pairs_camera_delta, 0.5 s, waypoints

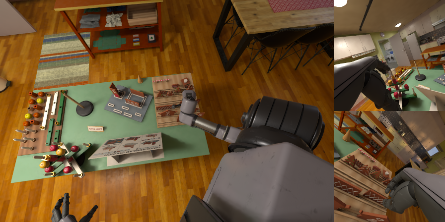R 127 -66 911, 14 32 94, 4 -95 32, 13, tips 15 33 124, 22 62 125, 5 60 125, -11 40 66, -27 38 59. L -324 346 517, -28 -17 95, 79 53 32, 96, tips 15 12 123, 26 -105 124, 5 -106 125, -16 -106 122, -40 -102 103. Base. Head -59 69. Camera 1001, 0 -36 -93

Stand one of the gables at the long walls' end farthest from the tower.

R: position x=+38 y=+31 z=+9 rotation rx=-2.8 ry=-0.5 rz=-12.3 grip=+8 thumb thumb_x=+0 thumb_y=-4 thumb_z=+0 index index_x=+0 index_y=+2 index_z=+0 middle middle_x=+0 middle_y=+3 middle_z=+0 ring ring_x=+0 ring_y=+0 ring_z=-1 little little_x=+0 little_y=+0 little_z=+0 | L: position x=+0 y=+0 z=+0 rotation rx=-0.5 ry=+0.1 rz=-0.1 | base forward=+0 left=+0 turn_left=+0.0 | head pan=+0.1 tilt=+0.0
